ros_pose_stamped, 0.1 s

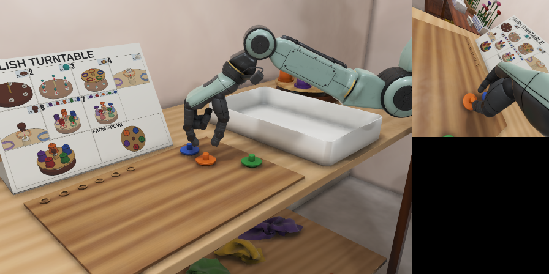R 521 430 870, 0 0 -100, 71 70 0, 14, tips 20 33 148, 21 79 150, 8 52 90, -13 48 79. Base. Camera -123 1044 1245, 67 -64 -38, -69 -72 -1
pose: {position: {x: 0.5210, y: 0.4296, z: 0.8699}, orientation: {x: -0.385, y: -0.923, z: 0.002, w: 0.001}}
gripper: {position: 0.0138}
thumb: {thumb_x: 0.0196, thumb_y: 0.0330, thumb_z: 0.1483}
index: {index_x: 0.0205, index_y: 0.0794, index_z: 0.1500}
middle: {middle_x: 0.0082, middle_y: 0.0524, middle_z: 0.0899}
ring: {ring_x: -0.0133, ring_y: 0.0483, ring_z: 0.0793}
base: {forward: 0.0000, left: 0.0000, turn_left: 0.000}

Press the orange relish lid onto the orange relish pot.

pose: {position: {x: 0.5204, y: 0.4289, z: 0.8538}, orientation: {x: -0.385, y: -0.923, z: 0.002, w: 0.001}}
gripper: {position: 0.0139}
thumb: {thumb_x: 0.0198, thumb_y: 0.0338, thumb_z: 0.1484}
index: {index_x: 0.0204, index_y: 0.0801, index_z: 0.1500}
middle: {middle_x: 0.0082, middle_y: 0.0523, middle_z: 0.0899}
ring: {ring_x: -0.0133, ring_y: 0.0488, ring_z: 0.0795}
